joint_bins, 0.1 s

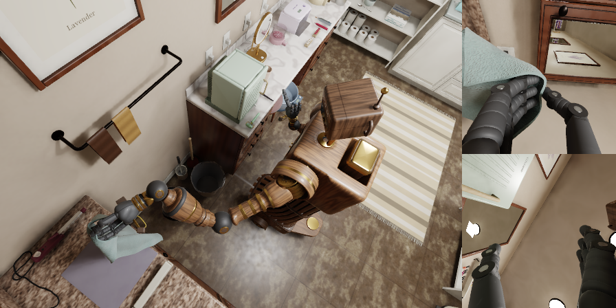R joints -40 16 136 13 58 -47, 314 -254 1057, 44 9 90, -75 58 31, 126, tips 0 -75 145, 23 74 147, 0 74 147, -23 74 147. L joints 49 58 79 -21 -70 -137, 547 846 1252, 26 96 0, 0 0 100, 5, tips 0 12 145, 23 -10 146, 0 -11 147, -23 -9 147. Torso joints 620. Camera 197 712 2105, 16 -40 -90, -82 -56 10

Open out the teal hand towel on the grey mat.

128 128 128 128 128 128 255 128 128 128 128 128 128 128 128 128 128 128 128 133 126 121 124 132 127 5 128 128 128 128 128 128 128 128 128 128 128 128 128
